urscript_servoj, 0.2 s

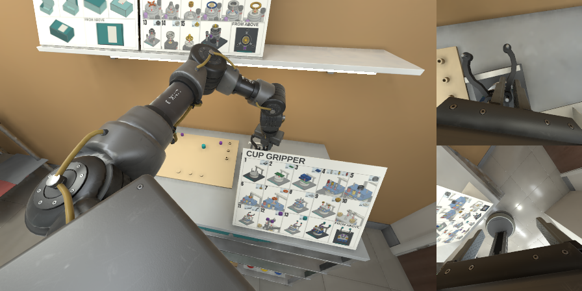R joints 134 30 -119 93 -84 36 145, 529 -289 375, 0 0 -100, 0 -100 0, 110. L joints 102 26 -123 84 -56 -4 -22, 660 262 112, 32 4 -95, 15 -99 1, 17. Torso joints 819. Base. Head 44 44. Camera 110 56 638, 52 49 -70, 69 -73 0
servoj([2.3339, 0.5320, -2.0834, 1.6297, -1.4674, 0.6340, 2.5311]) # right
rq_move(0) # right
servoj([1.7749, 0.4524, -2.1439, 1.4709, -0.9723, -0.0703, -0.3835]) # left
rq_move(214) # left
set_torso([0.819])
set_base([0.000, 0.000, 0.0000])
set_head([0.7594, 0.7691])

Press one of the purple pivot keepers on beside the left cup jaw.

servoj([2.3333, 0.5310, -2.0840, 1.6280, -1.4671, 0.6340, 2.5302]) # right
servoj([1.7745, 0.4520, -2.1439, 1.4683, -0.9722, -0.0682, -0.3847]) # left
set_base([0.000, 0.000, -0.0001])
